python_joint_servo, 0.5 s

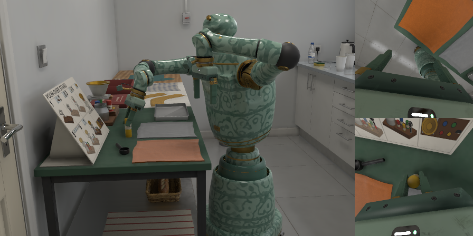R joints 105 11 -92 83 95 -97 103, 624 -1 67, 43 1 -90, 3 -100 0, 27. L joints 159 68 -122 118 157 -122 89, 418 332 214, 0 0 -100, 0 -100 0, 110. Torso joints 206. Base. Camera 1085 1500 492, -41 -87 -25, -90 43 -2
right.servo_j([1.827, 0.183, -1.602, 1.456, 1.662, -1.686, 1.801])
right.gripper.move(0.027)
left.servo_j([2.768, 1.180, -2.127, 2.062, 2.747, -2.123, 1.548])
left.gripper.move(0.110)
torso.move(0.206)
base.move(0.000, 0.000, 0.000)

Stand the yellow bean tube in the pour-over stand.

right.servo_j([1.937, 0.380, -1.582, 1.658, 1.801, -1.781, 1.884])
right.gripper.move(0.015)
